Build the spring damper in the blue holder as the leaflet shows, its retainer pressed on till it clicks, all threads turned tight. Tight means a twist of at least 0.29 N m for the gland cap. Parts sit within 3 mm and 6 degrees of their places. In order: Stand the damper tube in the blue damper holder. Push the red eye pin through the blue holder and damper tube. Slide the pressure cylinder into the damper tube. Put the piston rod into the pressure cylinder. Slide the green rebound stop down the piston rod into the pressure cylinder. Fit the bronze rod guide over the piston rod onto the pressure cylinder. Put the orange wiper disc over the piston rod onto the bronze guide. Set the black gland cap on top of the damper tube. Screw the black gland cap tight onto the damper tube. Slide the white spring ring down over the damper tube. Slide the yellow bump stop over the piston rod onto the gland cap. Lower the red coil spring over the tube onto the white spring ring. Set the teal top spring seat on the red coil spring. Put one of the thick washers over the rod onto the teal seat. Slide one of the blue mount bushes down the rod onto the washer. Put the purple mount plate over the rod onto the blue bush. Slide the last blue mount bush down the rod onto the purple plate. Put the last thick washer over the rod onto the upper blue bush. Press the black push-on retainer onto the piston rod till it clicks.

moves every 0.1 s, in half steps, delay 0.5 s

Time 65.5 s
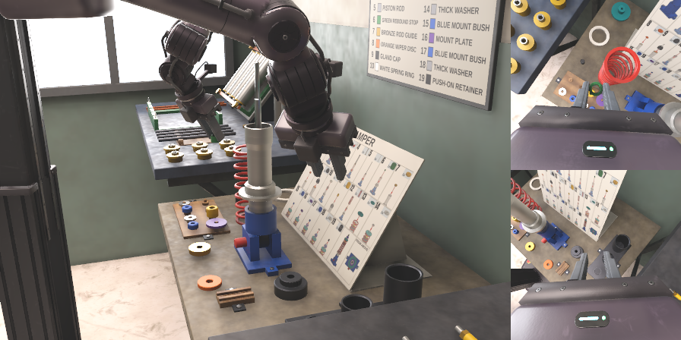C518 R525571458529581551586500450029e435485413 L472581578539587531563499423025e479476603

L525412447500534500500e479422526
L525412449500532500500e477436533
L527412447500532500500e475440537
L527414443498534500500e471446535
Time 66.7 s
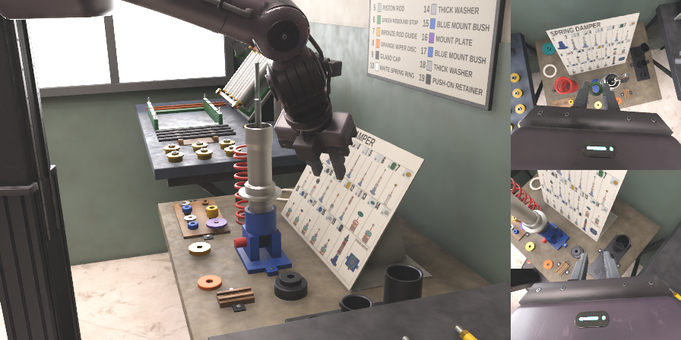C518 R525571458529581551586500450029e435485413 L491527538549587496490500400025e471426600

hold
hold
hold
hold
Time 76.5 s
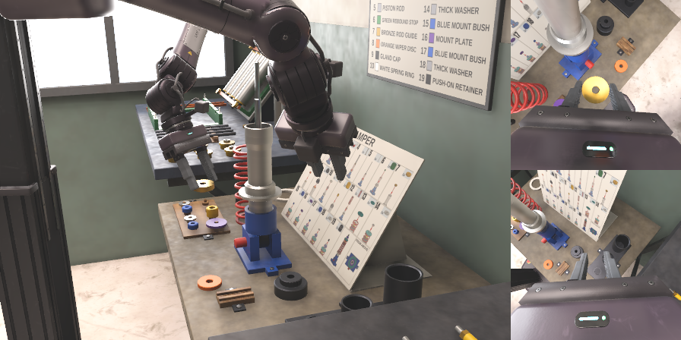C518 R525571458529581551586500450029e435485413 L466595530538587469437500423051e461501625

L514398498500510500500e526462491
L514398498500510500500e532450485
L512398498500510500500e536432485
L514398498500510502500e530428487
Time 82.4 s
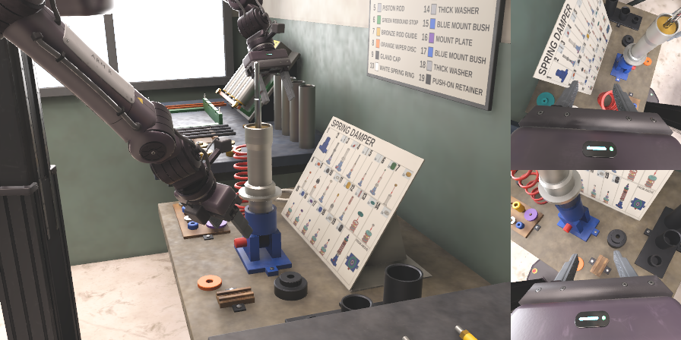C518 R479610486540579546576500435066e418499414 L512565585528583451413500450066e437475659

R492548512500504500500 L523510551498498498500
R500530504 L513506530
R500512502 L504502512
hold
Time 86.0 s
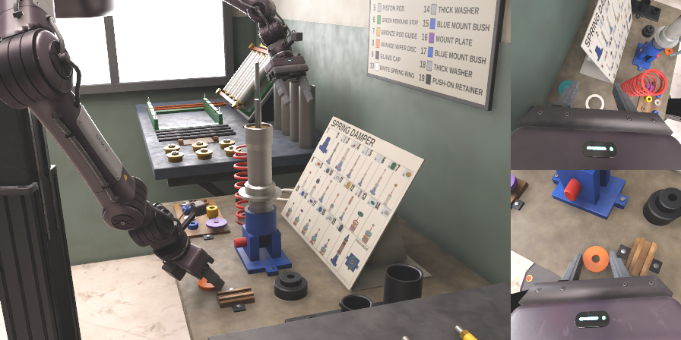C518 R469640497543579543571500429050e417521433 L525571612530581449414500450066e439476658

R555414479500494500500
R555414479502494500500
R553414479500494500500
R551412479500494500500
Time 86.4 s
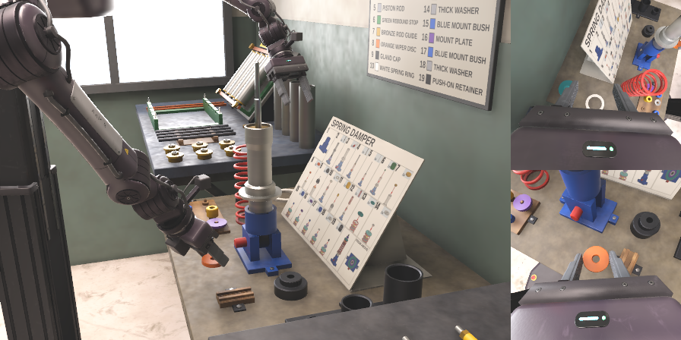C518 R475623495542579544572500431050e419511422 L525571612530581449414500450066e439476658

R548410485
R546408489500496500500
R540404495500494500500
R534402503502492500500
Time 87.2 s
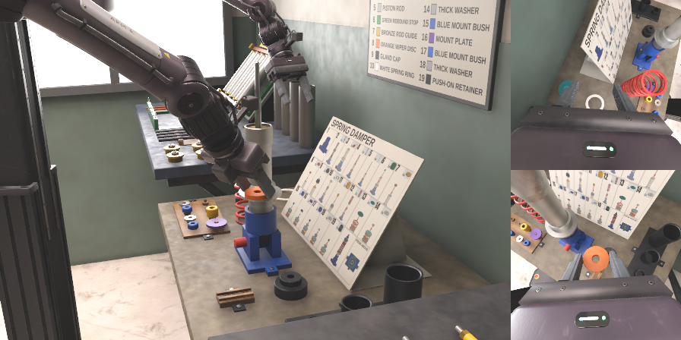C518 R498584488539579547577500437050e423489411 L526571612530581449414500450066e439476658

R499402534500494500500
R493404540500494500500
R491404544500494500500
R489410550500494500500
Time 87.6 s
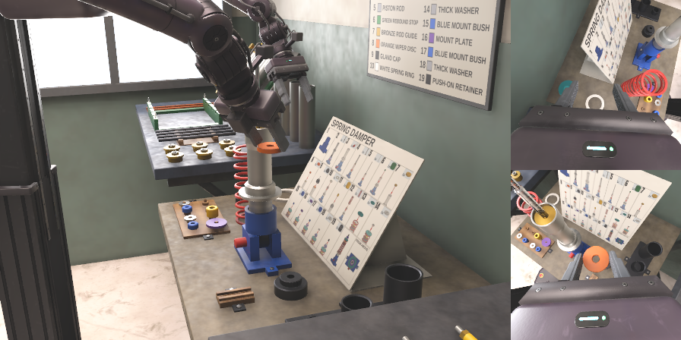C518 R503561491536579550580500441050e424482409 L526571612530581449414500450066e439476658

R486424564502494500500
R484440578502494500500e567510532
R482466586500494500500e575520542
R482490584500494500500
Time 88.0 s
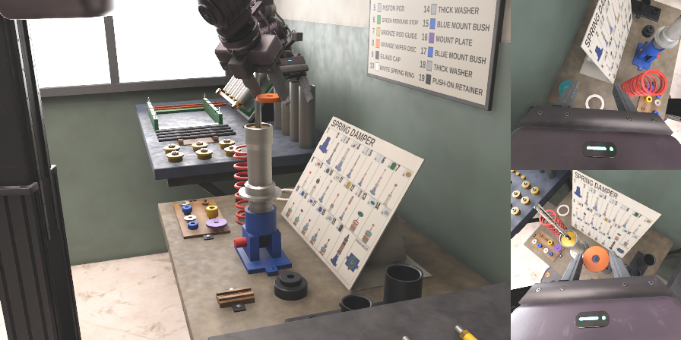C518 R502540500534579551583500444050e428479409 L526571612530581449414500450066e439476658

R484504566
R489508544500498500500
R491504522
R494500504
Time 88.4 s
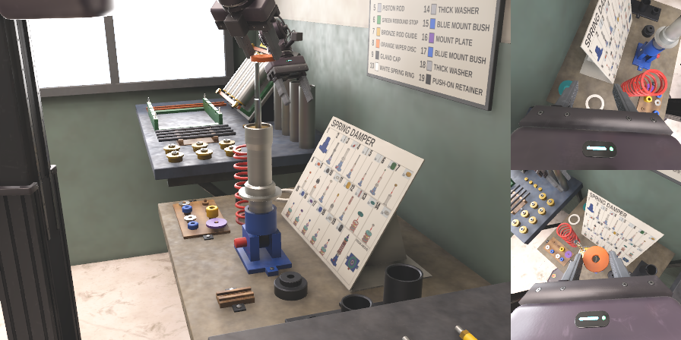C518 R499527516532579553585500448050e441482415 L526571612530581449414500450066e439476658

hold
hold
hold
hold
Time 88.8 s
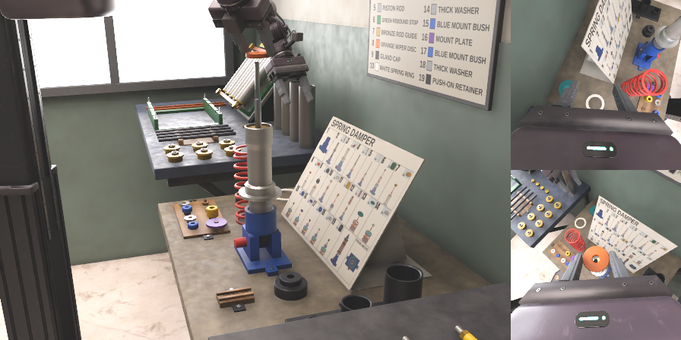C518 R497528528531579553586500450050e450486422 L526571613530581449414500450066e439476658

R498508496500500498500
R496522494
R494536494
R496548496
R498562496
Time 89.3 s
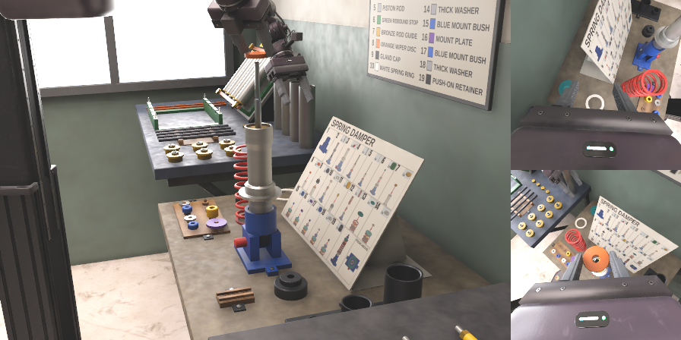C518 R497528527531579553586500450050e449486422 L526571612530581449414500450066e439476658

R498572498
R498566498
R498558498
R498560498
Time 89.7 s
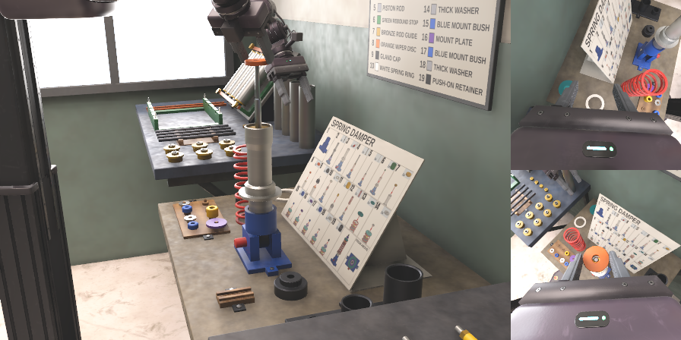C518 R497534527531579553586500450050e446489421 L525571612530581449414500450066e439476658

R496566498
R498554498
R498538498
R496520498
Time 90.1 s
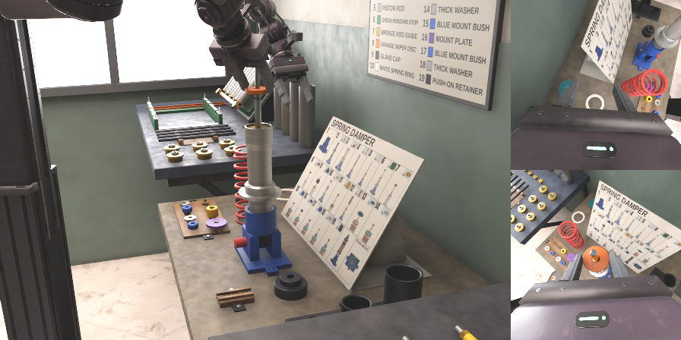C518 R497549527531579553586500450050e443494421 L526571612530581449414500450066e439476658

hold
hold
hold
hold
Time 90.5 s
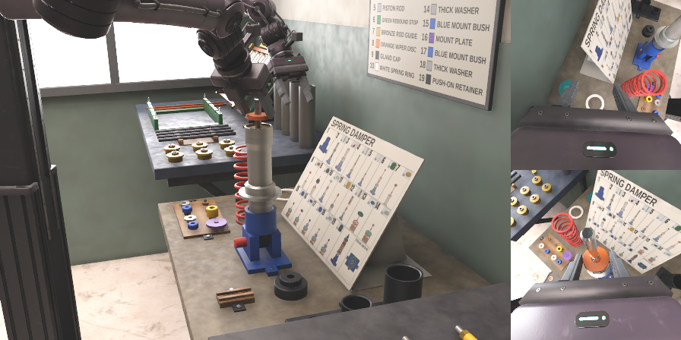C518 R497562527531579553586500450050e440499422 L526571612530581449414500450066e439476658

hold
R498496498
hold
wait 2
R498500498500500500516
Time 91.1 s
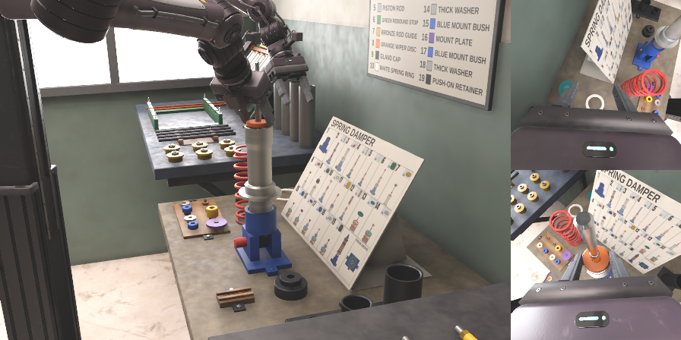C518 R497564527531579553586500450050e440499422 L526571612530581449414500450066e439476658

hold
hold
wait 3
R492492490
R485480478
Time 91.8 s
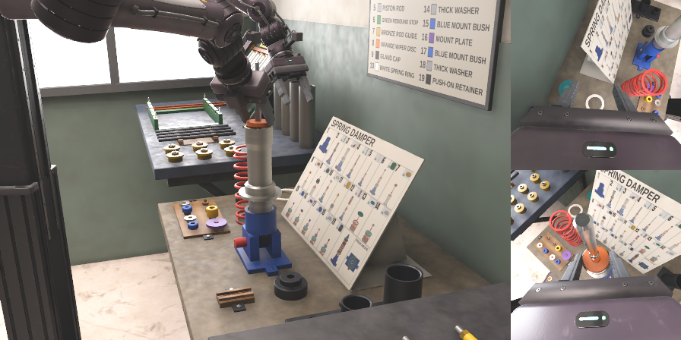C518 R497564527531579553586500450050e440499422 L526571612530581449414500450066e439476658

R477470459
R471466439
R480490433498500502500
R499536438496500504500
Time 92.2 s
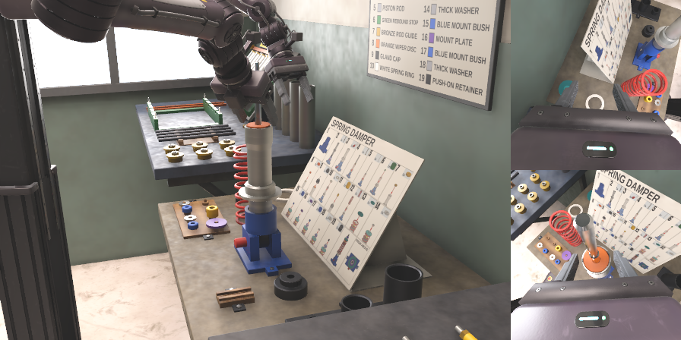C518 R496563526531579553586500450066e440498422 L526571612530581449414500450066e439476658

R515570446496500504517
R523582453496500502500
R525584457494500502500
R523584457494500504500
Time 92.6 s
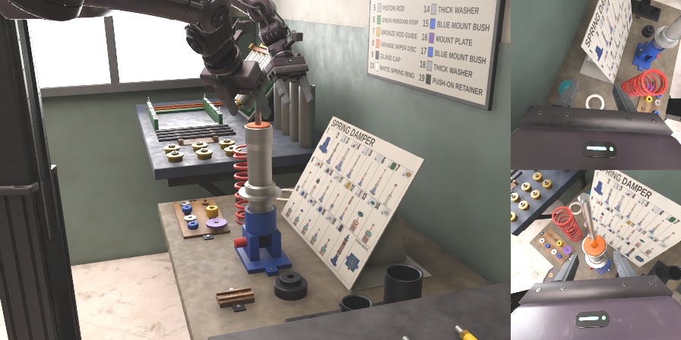C518 R492558515531579552586500449066e432490414 L525571612530581449414500450066e439476658

R521584456496500502500
R521584454494500502500
R521584456494500502500
R525582459496500502500
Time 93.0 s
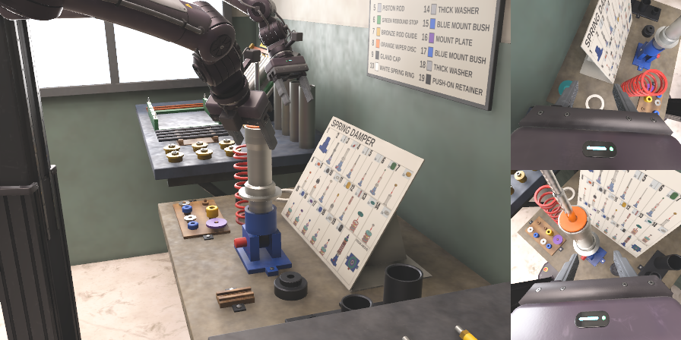C518 R497575504529582549586500449072e431493415 L526571612530581449414500450066e439476658

R523586461494500504500
R521586464
R519584472494500502500
R514580480494500502500
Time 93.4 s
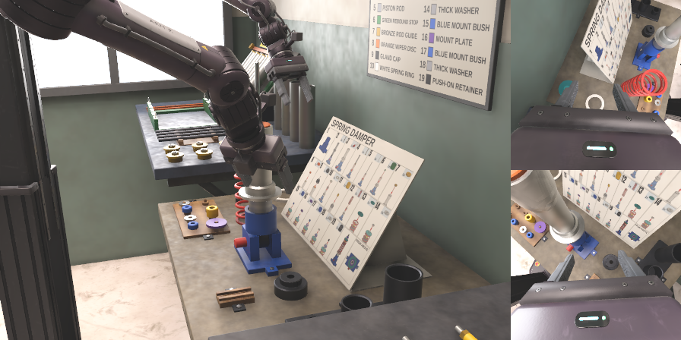C518 R502595494527584546586500450083e433499419 L525571612530581449414500450066e439476658

R512566492496502502500
R506550498496502502500
R502528502
R500510500
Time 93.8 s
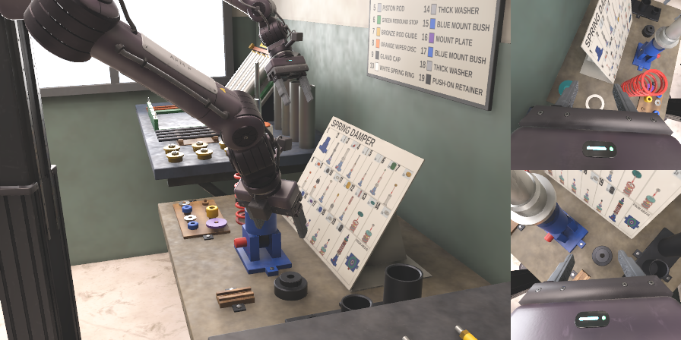C518 R507614486524587543587500450083e438507427 L526571612530581449414500450066e439476658

hold
R498498498
hold
hold
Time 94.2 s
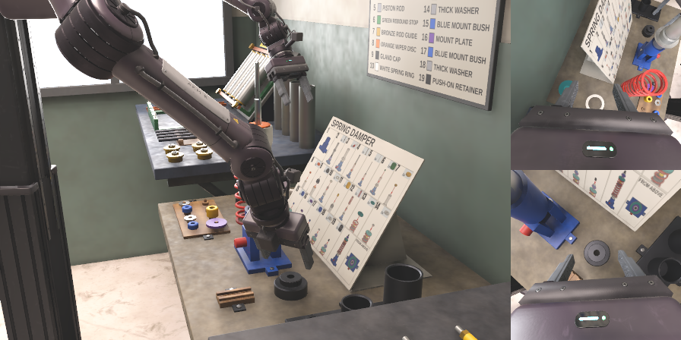C518 R509626486524588541586500450083e442512435 L526571612530581449414500450066e439476658

R502518504
R504538510
R504548512
R504550508
R500542504
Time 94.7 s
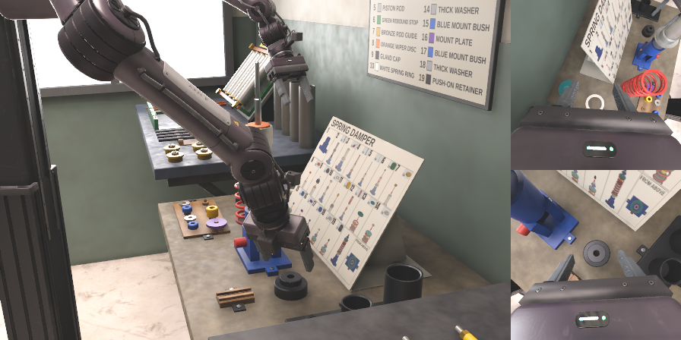C518 R509626486524588541586500449083e442512436 L525571612530581449414500450066e439476658

R498532502
R498518500
hold
hold
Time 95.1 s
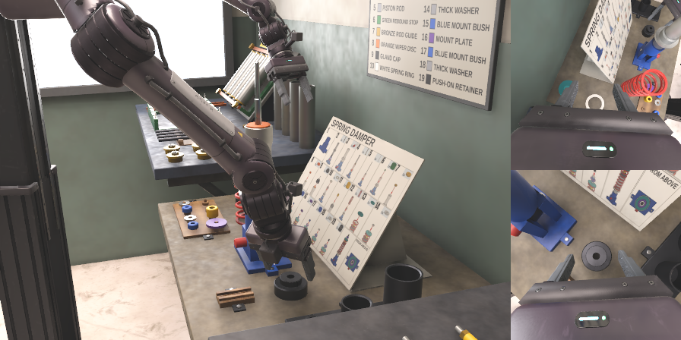C518 R511635488523588541586500450083e446518447 L526571612530581449414500450066e439476658

R498498498500500500472
hold
hold
hold
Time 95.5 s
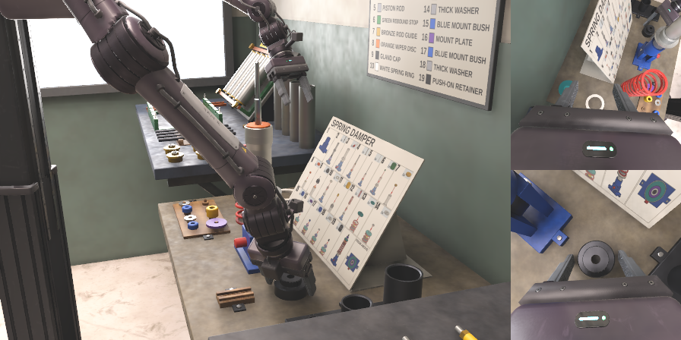C518 R511641489524588541586500450083e447520453 L526571612530581449414500450066e439476658

hold
hold
hold
hold
R498476500
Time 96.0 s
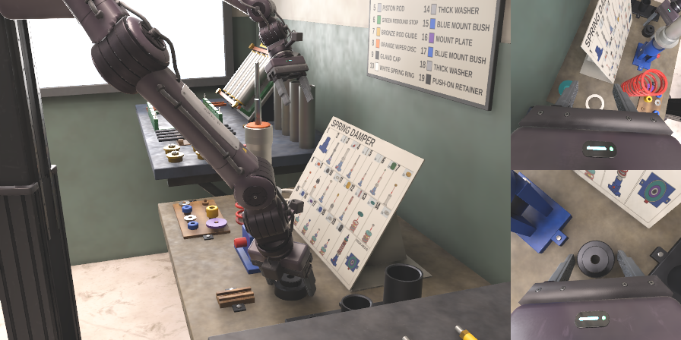C518 R511642488524588541586500450067e448520453 L526571612530581449414500450066e439476658

R498452500
R498428500500506498500
R496410504500512498500
R494398510502514500500
R494394516502516500500
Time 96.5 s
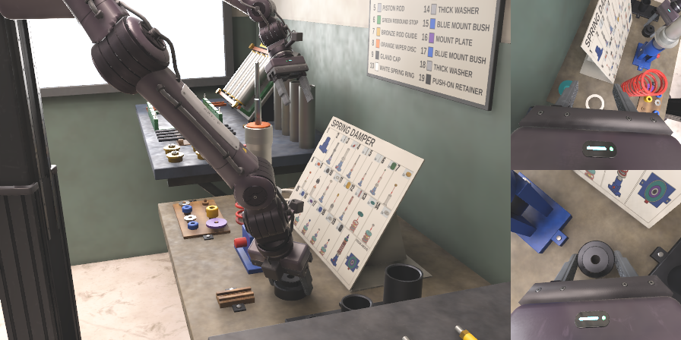C518 R511640489523588540586500450067e447519451 L526571612530581449414500450066e439476658

R494394518502516500500
R494394520502516500500
R494392520500516500500
R494394518500516500500
